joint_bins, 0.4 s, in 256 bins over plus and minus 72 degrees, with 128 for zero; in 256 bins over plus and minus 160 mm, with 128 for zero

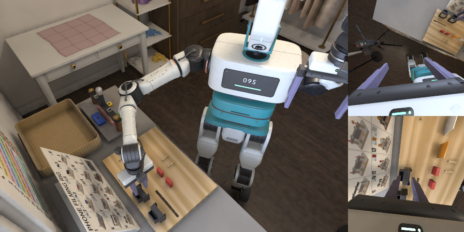R joints 70 46 -70 78 -105 92 -30, 538 -321 109, 0 0 -100, -86 51 0, 38. L joints 162 33 -117 91 147 -108 52, 325 183 536, 0 0 -100, 0 -100 0, 128. Torso joints 389. Base. Camera 915 -40 1052, -63 -22 -75, -32 95 -1

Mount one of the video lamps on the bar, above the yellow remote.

125 127 127 126 126 124 127 69 128 128 128 128 128 128 128 255 128 128 128 128
